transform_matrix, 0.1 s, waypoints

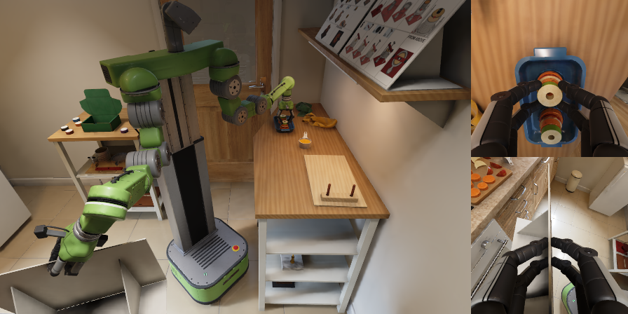R 362 -623 1124, -44 -53 -72, -87 45 20, 0, tips 19 -6 145, 18 8 146, -18 8 146, -18 -5 146. L 51 723 920, 0 0 -100, -76 -65 0, 24, tips 19 20 146, 18 -20 146, -18 -19 146, -18 21 146. Base. Camera 947 -553 1662, -62 56 -55, 70 72 -5
right matrix: -0.223 -0.869 -0.443 0.362 -0.717 0.454 -0.529 -0.623 0.660 0.200 -0.724 1.124; gripper: 0.000; thumb: 0.019 -0.006 0.145; index: 0.018 0.008 0.146; middle: -0.018 0.008 0.146; ring: -0.018 -0.005 0.146
left matrix: 0.654 -0.757 0.003 0.051 -0.757 -0.654 -0.004 0.723 0.005 0.001 -1.000 0.920; gripper: 0.024; thumb: 0.019 0.020 0.146; index: 0.018 -0.020 0.146; middle: -0.018 -0.019 0.146; ring: -0.018 0.021 0.146
base: 0.000 0.000 0.000

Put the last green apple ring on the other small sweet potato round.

right matrix: -0.219 -0.871 -0.441 0.362 -0.721 0.448 -0.528 -0.623 0.657 0.203 -0.726 1.124; thumb: 0.019 0.006 0.139; index: 0.019 -0.014 0.133; middle: -0.018 -0.016 0.132; ring: -0.018 0.015 0.135
left matrix: 0.655 -0.756 0.003 0.053 -0.756 -0.655 -0.004 0.724 0.005 0.000 -1.000 0.926; gripper: 0.035; thumb: 0.019 0.027 0.146; index: 0.018 -0.026 0.146; middle: -0.018 -0.026 0.146; ring: -0.018 0.027 0.146
